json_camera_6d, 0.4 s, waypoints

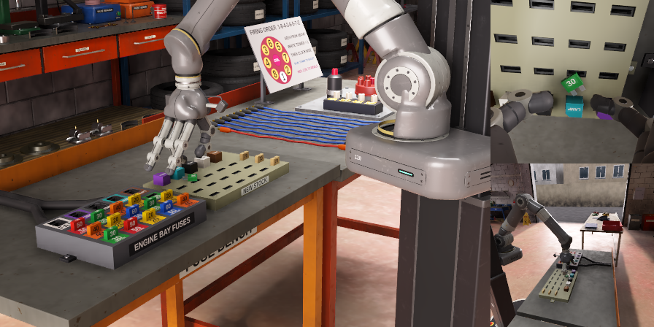R -130 -11 1804, 2 96 29, -52 25 -81, 45, tips 0 -36 159, 30 123 159, 0 33 160, -30 123 159. Base. Camera 563, -2 -96 -29
{"arm": {"position": [-0.130, -0.011, 1.804], "rotation": [0.851, 0.139, -0.506, -0.525, 0.254, -0.813], "gripper": 0.045, "thumb": [0.000, -0.036, 0.159], "index": [0.030, 0.123, 0.159], "middle": [0.000, 0.033, 0.160], "ring": [-0.030, 0.123, 0.159]}, "base": [0.000, 0.000, 0.000]}

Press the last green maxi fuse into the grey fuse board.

{"arm": {"position": [-0.130, -0.008, 1.805], "rotation": [0.850, 0.141, -0.508, -0.527, 0.253, -0.811], "gripper": 0.045, "thumb": [0.000, -0.036, 0.158], "index": [0.030, 0.125, 0.157], "middle": [0.000, 0.034, 0.160], "ring": [-0.030, 0.126, 0.156]}, "base": [0.000, 0.000, 0.000]}
